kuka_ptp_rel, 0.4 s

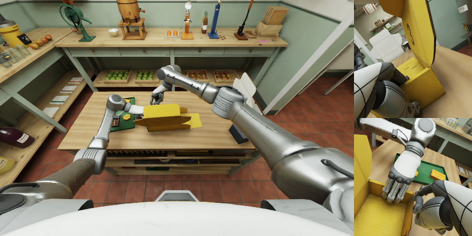R joints 69 10 -58 57 84 -71 -26, 672 107 907, -21 -13 -97, 13 98 -16, 0, tips 27 86 102, 28 112 133, 6 44 71, -10 41 64. L joints 28 21 3 60 -107 95 91, 597 198 827, -6 -29 -96, -5 96 -29, 3, tips 18 -47 132, 25 -66 136, 7 -66 135, -12 -65 132. Torso joints 783. Base. Head 0 52. Camera 132 2 1475, 61 0 -79, 0 -100 0

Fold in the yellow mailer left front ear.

R: PTP_REL {A1 -1.90, A2 10.26, A3 4.35, A4 8.77, A5 2.04, A6 -3.50, A7 -0.92}
R: SET_index({index_x 3.3, index_y 8.0, index_z -2.3})
L: PTP_REL {A1 -0.08, A2 -0.82, A3 2.21, A4 -4.50, A5 4.48, A6 0.74, A7 -4.82}
L: GRIP(0.0)
L: SET_thumb({thumb_x -0.4, thumb_y 2.6, thumb_z 1.9})
L: SET_index({index_x -0.2, index_y 2.0, index_z -1.6})
L: SET_middle({middle_x 0.0, middle_y 1.0, middle_z -0.2})
L: SET_ring({ring_x 0.3, ring_y 1.0, ring_z -0.7})
